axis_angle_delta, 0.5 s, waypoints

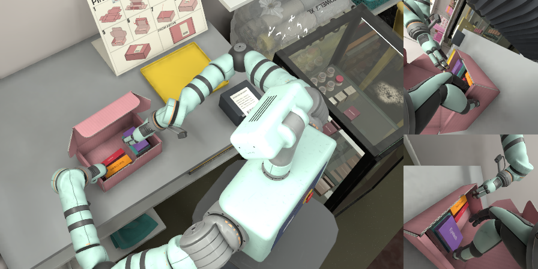R 468 8 953, 46 -20 -86, 29 95 -7, 63, tips 13 1 105, 18 78 105, 4 76 105. L 487 188 902, 24 -5 -97, 15 99 -2, 3, tips 12 -32 104, 17 -47 105, 3 -49 105. Base. Camera -76 549 2340, 24 -42 -87, -80 -60 7

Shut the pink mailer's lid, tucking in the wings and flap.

right position: -0.8 -0.6 1.0; rotation: 0.75 0.66 -0.01 3.7; gripper: 5.8; thumb: 0.0 0.3 0.0; index: 0.0 -0.3 0.0; middle: 0.0 -0.1 0.0
left position: 0.0 0.0 0.0; rotation: 0.39 -0.28 0.88 0.1; gripper: 0.0; thumb: 0.1 -0.9 -0.3; index: 0.0 0.6 -0.2; middle: 0.0 0.3 -0.1
base: 0.0 0.0 0.0
